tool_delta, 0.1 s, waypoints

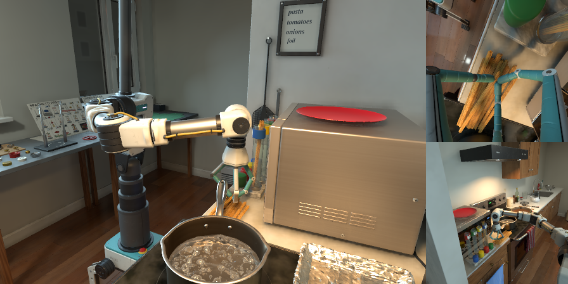R 75 455 802, 0 100 0, 86 0 -51, 5, tips 0 -12 166, 5 5 167, -6 6 166. Base. Camera 1384, 0 29 96, 100 -2 0

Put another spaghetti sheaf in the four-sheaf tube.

R499500515500500500495t500502499i498497497m502497498 B500500500
